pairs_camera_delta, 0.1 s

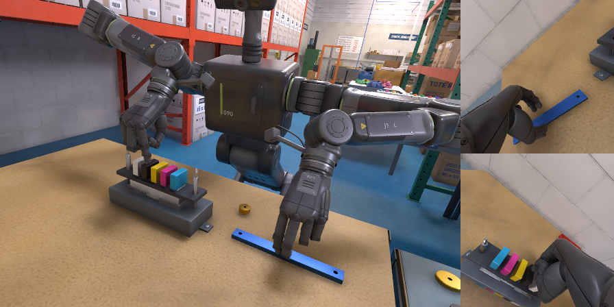R -178 8 559, -9 93 34, -46 27 -85, 0, tips 21 44 80, 17 49 125, 6 43 75, -10 41 66, -23 39 60. L 107 164 484, -9 92 37, 46 -30 84, 33, tips 15 -23 124, 23 -71 125, 6 -71 125, -10 -40 66, -22 -39 60. Base. Camera 1161, 9 -92 -38

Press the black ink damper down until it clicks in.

R: position x=-2 y=+17 z=+14 rotation rx=+2.3 ry=+0.1 rz=+0.0 thumb thumb_x=+0 thumb_y=+0 thumb_z=+0 index index_x=+1 index_y=-5 index_z=-1 middle middle_x=+0 middle_y=+0 middle_z=+0 ring ring_x=+0 ring_y=+0 ring_z=+0 little little_x=+0 little_y=+0 little_z=+0 | L: position x=-1 y=+0 z=+0 rotation rx=+0.1 ry=+0.0 rz=+0.0 grip=-1 thumb thumb_x=+0 thumb_y=-1 thumb_z=+0 index index_x=+0 index_y=+0 index_z=+0 middle middle_x=+0 middle_y=+0 middle_z=+1 little little_x=+0 little_y=+0 little_z=+0 | base forward=+0 left=+0 turn_left=+0.0
